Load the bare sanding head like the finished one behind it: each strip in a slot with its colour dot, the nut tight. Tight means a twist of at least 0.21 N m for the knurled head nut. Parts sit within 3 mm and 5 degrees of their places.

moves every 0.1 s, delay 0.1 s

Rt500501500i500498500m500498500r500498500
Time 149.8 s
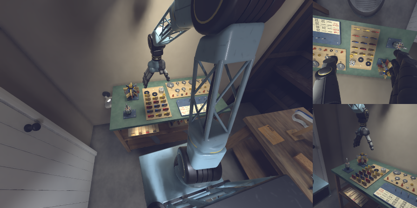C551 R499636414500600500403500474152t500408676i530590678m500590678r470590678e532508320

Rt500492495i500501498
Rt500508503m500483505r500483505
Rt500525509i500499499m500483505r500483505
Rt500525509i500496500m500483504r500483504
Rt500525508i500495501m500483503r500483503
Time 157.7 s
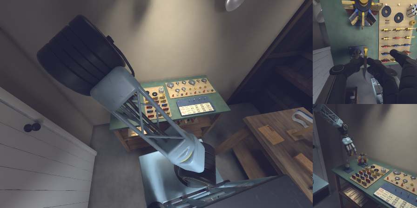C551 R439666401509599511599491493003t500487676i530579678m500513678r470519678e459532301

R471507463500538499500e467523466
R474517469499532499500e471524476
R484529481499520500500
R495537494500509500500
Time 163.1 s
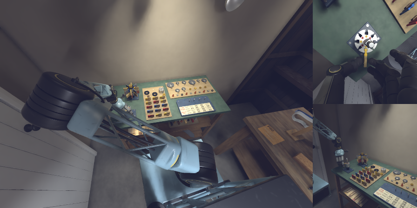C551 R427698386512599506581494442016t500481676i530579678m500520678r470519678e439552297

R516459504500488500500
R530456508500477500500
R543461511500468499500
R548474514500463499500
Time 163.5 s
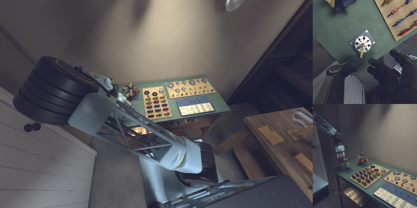C551 R433685388510599509590494458016t500481676i530579678m500520678r470519678e448541297

R548486516500462499500
R544495517500464499500
R539498517500468499500
R534499515500471499500
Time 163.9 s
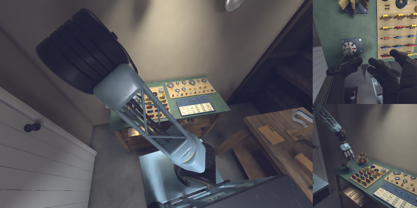C551 R455677395505599513598493516016t500481676i530579678m500520678r470519678e472525309

R532500516500473500500
R530500516500474500500e527492522
R528501516500475500500
R525502515500476499500
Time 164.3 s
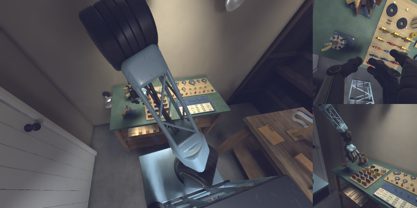C551 R468677402500599514585493553016t500481676i530579678m500520678r470519678e484521319

R526503517500477500500
R527506518500477500500e525500525
R527510519501476500500e518504525
R525514519501475500500e514508526
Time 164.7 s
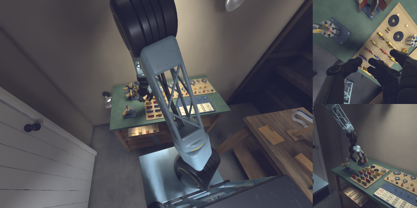C551 R478680409495599513562492578016t500481676i530579678m500520678r470519678e494521329

R525515520500475500500e514510528
R524518520500476500500e515512530
R523520521501478500500
R522523520501478500500
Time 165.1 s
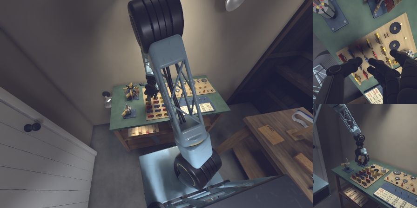C551 R488687417491599511530492595016t500481676i530579678m500520678r470519678e500526342

R522523521500478500500
R522530522500477500500
R522538524501476500500
R517539518501481501500
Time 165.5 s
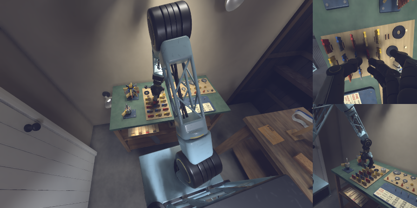C551 R498698426488599508497492600016t500481676i530579678m500520678r470519678e512535359

R510534510500490501500
R503523502
R500513500
hold
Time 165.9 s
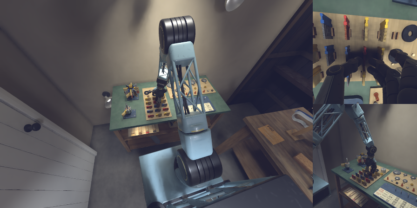C551 R501711430486599506484492598016t500481676i530579678m500520678r470519678e516543367

R500501500
hold
R500500500
Rt500504500m500496500
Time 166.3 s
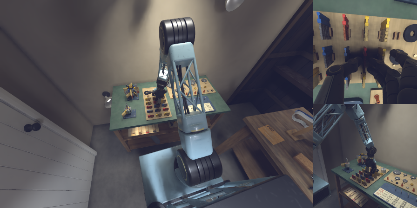C551 R501712430486599506484492598016t500481676i530579678m500520678r470519678e516543368

Rt500506500m500491499
Rm500491499
Rm500491499
hold
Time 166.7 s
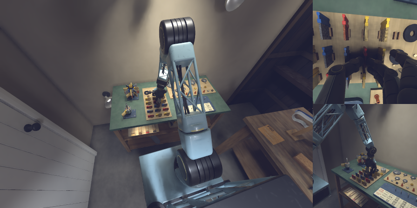C551 R501712430486599506484492598003t500486676i530579678m500512678r470519678e516543368

Rt500502499m500494498
Rt500504499m500492497
Rt500505498m500490496
Rt500507498m500489495
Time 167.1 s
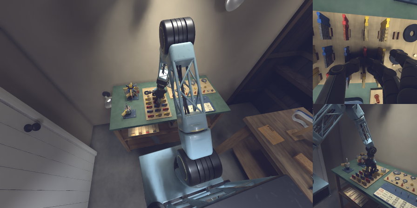C551 R501712430486599506484492598001t500486676i530579678m500510677r470519678e516543368

Rt500508498m500488495
Rt500509497m500487494
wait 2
R500494500
R500486499
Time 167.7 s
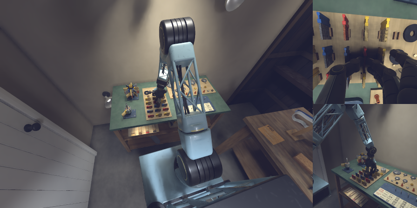C551 R501712430486599506484492598000t500487676i530579678m500510677r470519678e516543368

R499469495500502500500
R496456488500505500500
R490452475500512500500
R485458463500519500500
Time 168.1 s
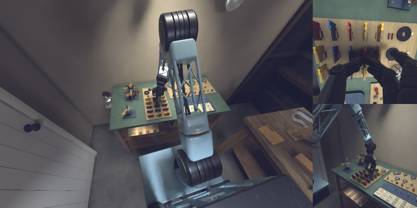C551 R500697427486599508490491599000t500487676i530579678m500510677r470519678e514531354

R480472456500524499500
R477486455500526499500e477479460
R474495458499526500500e481486469
R472499463499525500500e481491474
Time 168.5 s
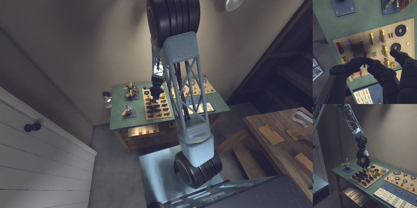C551 R492687409490599512524490597000t500487676i530579678m500510677r470519678e506521337

R470500466499524500500e478494475
R468500470500523500500e475497476
R467500473500523500500e472499476
R466501476499524500500e470501477
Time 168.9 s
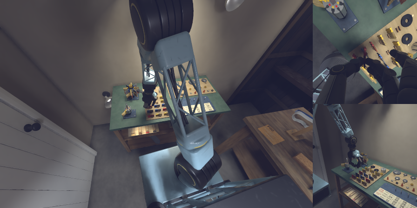C551 R479687395495599515556491582000t500487676i530579678m500510677r470519678e496519327

R463501480499524500500e468504477
R461500483500523500500e468505478
R460500485500523500500e469507479
R458500488500523500500e470509481
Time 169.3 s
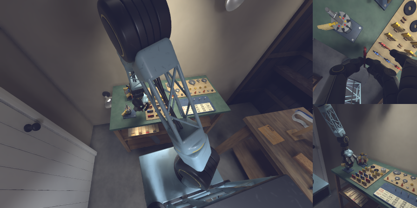C551 R466687388499599515578491562000t500487676i530579678m500510677r470519678e486520320

R455501491500524500500e469512483
R452500494500524500500e465515481
R454501496500522500500e464517481
R467503498501515501500e474514488
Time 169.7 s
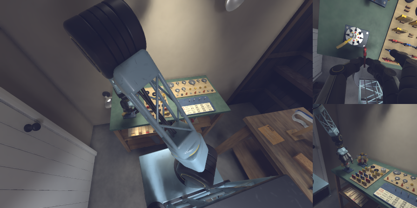C551 R444687384505599514595491528000t500487676i530579678m500510677r470519678e468527310

R483504499501508501500
R496503500500503500500
hold
R500501500500500501500
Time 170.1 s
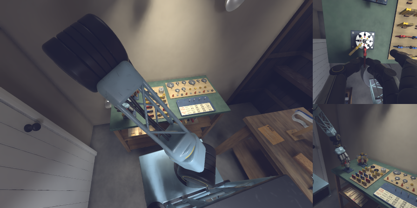C551 R438689383507599514598491517000t500487676i530579678m500510677r470519678e464530308

hold
hold
hold
R501501501500501501500
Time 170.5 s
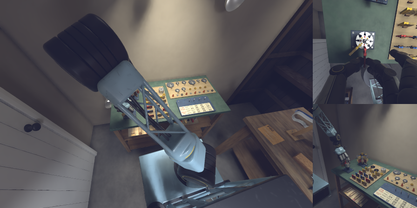C551 R438689383506599514598491517000t500487676i530579678m500510677r470519678e464530309

R502502501500501503500
R501503500
R501503499499500501500
R500504499
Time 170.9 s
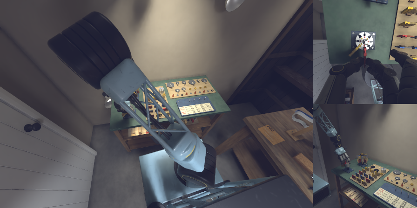C551 R438690383504599514598494516000t500487676i530579678m500510677r470519678e465529310

R500504501
hold
R500501500
hold
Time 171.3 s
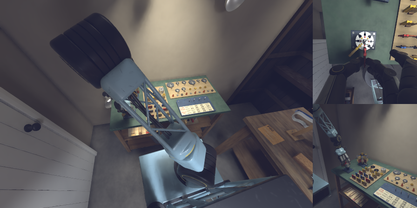C551 R438691384504599513598494516000t500487676i530579678m500510677r470519678e465530311

hold
hold
R500504500
R500508500
R500513500
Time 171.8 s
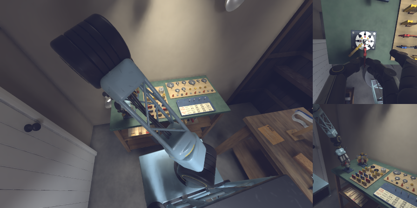C551 R438693384504599513598494516000t500487676i530579678m500510677r470519678e464531312

R500515500
R501514500
R501513500
R501509500
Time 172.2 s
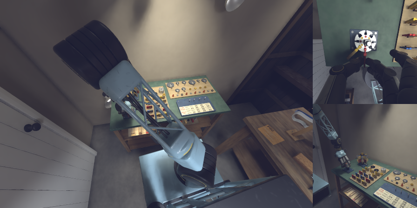C551 R438699384504599513598494516000t500487676i530579678m500510677r470519678e462534315

R500505500
hold
hold
hold
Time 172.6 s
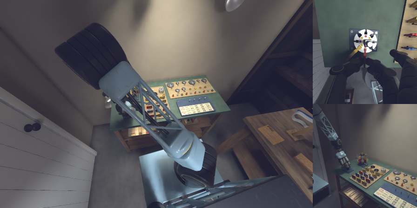C551 R438700384504599513598494516000t500487676i530579678m500510677r470519678e461535316

Rt500490500m500507499
Rt500488499
R500501500t500489498
Rt500494499m500509500
Rt500501500m500506501
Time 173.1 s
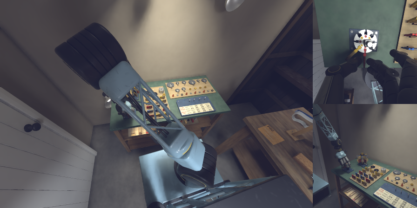C551 R438701384504599513598494516015t500477675i530579678m500516676r470519678e461535316

Rt500504501m500504502
Rt500505501
hold
hold
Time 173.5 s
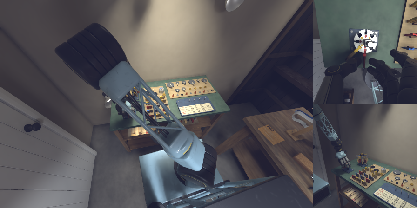C551 R438701384504599513598494516018t500480676i530579678m500521678r470519678e461535316

hold
hold
R500493500
R501485501500499500500
R506475507500494500500
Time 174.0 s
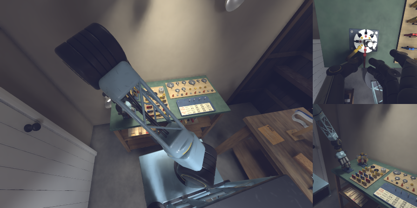C551 R438699384504599513598494516016t500481676i530579678m500521678r470519678e463534315

R512471514500489500500
R518479523500483500500
R522491528500478499500
R524498531500476499500
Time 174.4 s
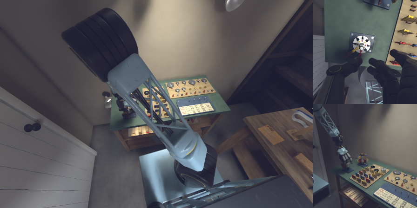C551 R443689391501599514594494535016t500481676i530579678m500521678r470519678e473528320

R525499531500475500500e524499528
R526499532500474500500e521501526
R525500533501473500500e520502525
R525500534501473500500e521503526
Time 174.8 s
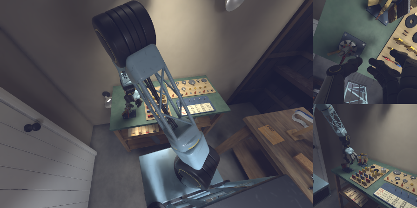C551 R454689404497599514574493567016t500481676i530579678m500521678r470519678e483528331

R527500533501473499500e521504525
R527500532500474499500e520505525
R526503533500474500500e518508526
R525508533501473500500e518511529
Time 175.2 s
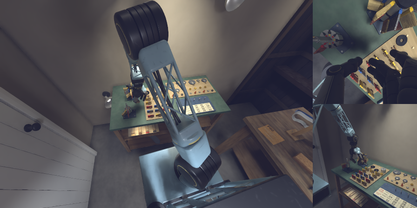C551 R464689418493599512543492590016t500481676i530579678m500521678r470519678e491530342

R525512534501473500500e524514533
R525516533501474500500e529517537
R526526533501474500500e531523542
R524535530501475500500e530529544
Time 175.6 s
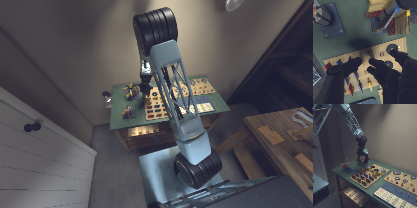C551 R475695431489599509506492599016t500481676i530579678m500521678r470519678e501538357

R516538521500483500500e521529536
R508533510500492501500e510524525
R502522502e503515513
R500512500e501507506
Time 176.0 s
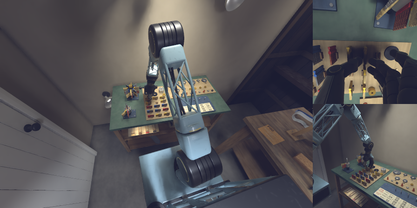C551 R481710439487599506484492598016t500481676i530579678m500521678r470519678e507548369

hold
hold
hold
Rt500506500m500491499
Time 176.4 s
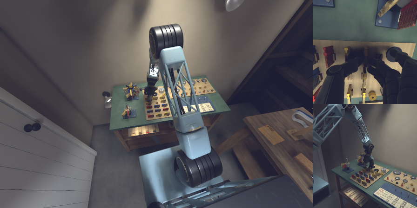C551 R481712439486599506485491598016t500481676i530579678m500521678r470519678e507549370

hold
Rm500491499
Rm500493499
Rt500504499m500490498
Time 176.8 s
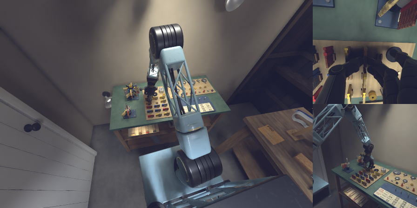C551 R481711439486599507485491598005t500485676i530579678m500514678r470519678e507549370

Rt500506498m500490498
Rt500508498m500489497
Rt500509497m500487495
Rt500511496m500486494
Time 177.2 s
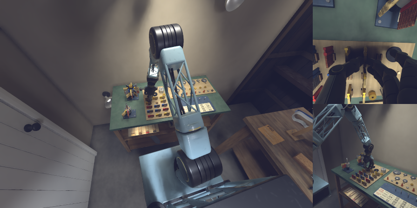C551 R481711439486599507485491598003t500486677i530579678m500513679r470519678e507549370

Rt500512495
hold
hold
R500496500
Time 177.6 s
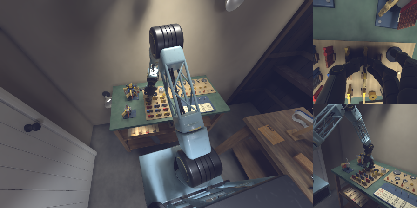C551 R481711439486599507485491598003t500487676i530579678m500513679r470519678e507549370

R500490499
R499475497500501500500
R496461493500503500500
R488453482500508500500
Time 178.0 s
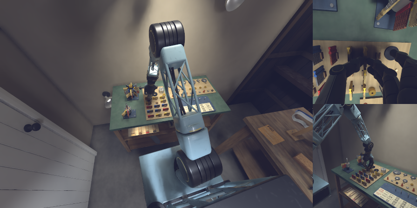C551 R480702438486599507487491599003t500487676i530579678m500513679r470519678e507542364

R479455470500513500500
R473467461500516499500
R471481457500518499500
R470492456500519500500
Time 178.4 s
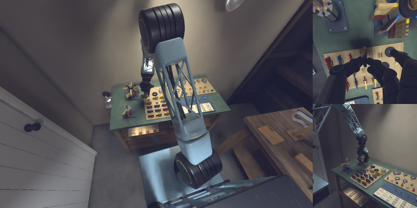C551 R470688423488599510509490599003t500487676i530579678m500513679r470519678e498529346

R470498456500520500500e480488470
R471500456499520500500e486490475
R471500458499519500500e487492476
R471500458500518500500e486493476
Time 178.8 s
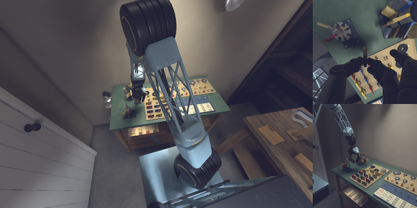C551 R458687405492599513537491593003t500487676i530579678m500513679r470519678e491525334

R472500459500518500500e486494477
R475501463500516500500e486496479
R483503475499511500500e488499486
R491504486499506500500e491501493
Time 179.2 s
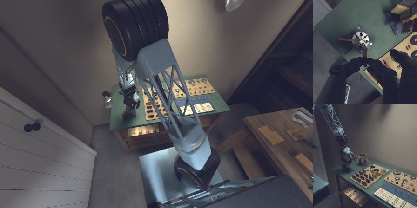C551 R448688390495599515556490582003t500487676i530579678m500513679r470519678e485523325

R497504495e496502499
Re499501501
hold
hold
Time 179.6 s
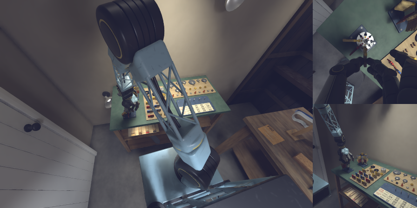C551 R447689389495599515558491581003t500487676i530579678m500513679r470519678e484524325

hold
R500501500501501499500
hold
R500501500
R501501501
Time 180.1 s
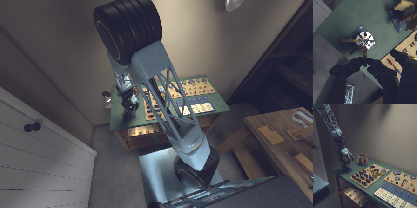C551 R447689389496599516558490581003t500487676i530579678m500513679r470519678e483524324

R501502501
R500503500
R500504500
R500504500
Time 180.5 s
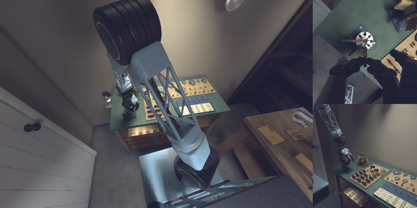C551 R447690389496599516558490581003t500487676i530579678m500513679r470519678e482525325

hold
R500501500
hold
hold
hold
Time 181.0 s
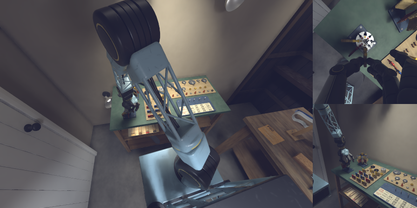C551 R447691389496599516558490581003t500487676i530579678m500513679r470519678e482525325

R501504500
R501508500
R500513500
R500514500
R500514500
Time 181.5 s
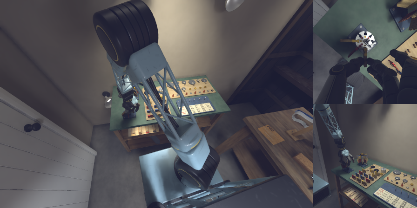C551 R447695389496599515558490581003t500487676i530579678m500513679r470519678e479528328

R500512500
R501509500
R500506500
hold
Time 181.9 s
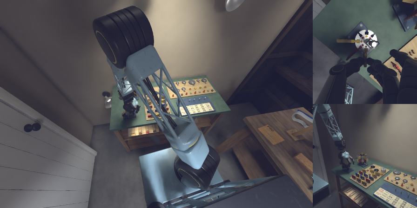C551 R447700389496599516558490581003t500487676i530579678m500513679r470519678e478530330

hold
hold
Rt500492500m500508500
Rt500487499m500507499
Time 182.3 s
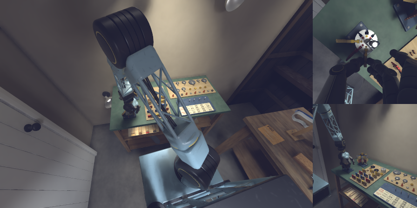C551 R447700389496599516558490581002t500487676i530579678m500513679r470519678e478530330

Rt500489498m500507499
Rt500492500m500506500
Rt500501500m500502500
Rt500504501
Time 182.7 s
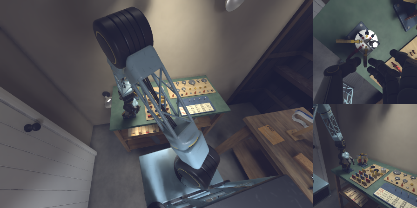C551 R447700389496599516558490581021t500476675i530579678m500521678r470519678e477530330

hold
Rt500503500
Rt500502500
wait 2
R501492500
